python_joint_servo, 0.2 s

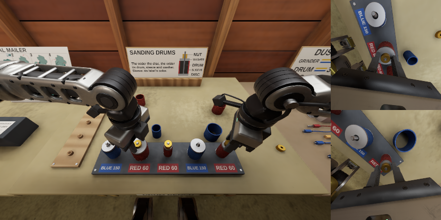R joints 87 64 -86 141 -90 91 -163, 281 -204 936, 0 0 -100, 87 -49 0, 32. L joints 90 35 -90 133 90 -90 163, 282 89 935, 0 0 -100, 90 -43 0, 33. Torso joints 391. Base. Head 0 47. Camera 120 0 1264, 68 0 -73, 0 -100 0
right.servo_j([1.511, 1.116, -1.509, 2.466, -1.579, 1.595, -2.846])
right.gripper.move(0.032)
left.servo_j([1.571, 0.611, -1.576, 2.330, 1.568, -1.570, 2.848])
left.gripper.move(0.033)
torso.move(0.391)
base.move(0.000, 0.000, 0.000)
head.move(0.000, 0.820)

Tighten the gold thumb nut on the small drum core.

right.gripper.move(0.013)
left.gripper.move(0.014)
